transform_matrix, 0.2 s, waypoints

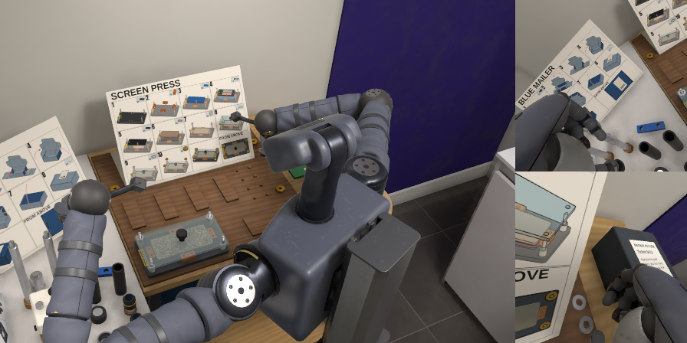R 515 -423 37, 0 0 -100, 40 -92 0, 18, tips 17 24 106, 17 70 108, 6 43 74, -10 40 66, -21 39 60. L 400 310 321, 0 0 -100, -97 25 0, 14, tips 15 -27 124, 15 -67 125, 6 -43 74, -10 -40 66, -21 -39 60. Base. Camera -383 739 1311, 46 -57 -68, -73 -67 7
right matrix: 0.917 0.398 0.003 0.515 0.398 -0.917 0.001 -0.423 0.004 0.000 -1.000 0.037; gripper: 0.018; thumb: 0.017 0.024 0.106; index: 0.017 0.070 0.108; middle: 0.006 0.043 0.074; ring: -0.010 0.040 0.066; little: -0.021 0.039 0.060
left matrix: -0.253 -0.967 -0.004 0.400 -0.967 0.253 -0.001 0.310 0.003 0.004 -1.000 0.321; gripper: 0.014; thumb: 0.015 -0.027 0.124; index: 0.015 -0.067 0.125; middle: 0.006 -0.043 0.074; ring: -0.010 -0.040 0.066; little: -0.021 -0.039 0.060
base: 0.000 0.000 0.000

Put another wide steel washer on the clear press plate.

right matrix: 0.920 0.391 0.000 0.515 0.391 -0.920 0.001 -0.422 0.000 -0.001 -1.000 0.010; gripper: 0.019; ring: -0.010 0.040 0.065; little: -0.021 0.039 0.059
left matrix: -0.253 -0.967 -0.005 0.400 -0.967 0.253 -0.001 0.310 0.003 0.005 -1.000 0.321; thumb: 0.015 -0.026 0.124; middle: 0.006 -0.043 0.073; little: -0.021 -0.039 0.059
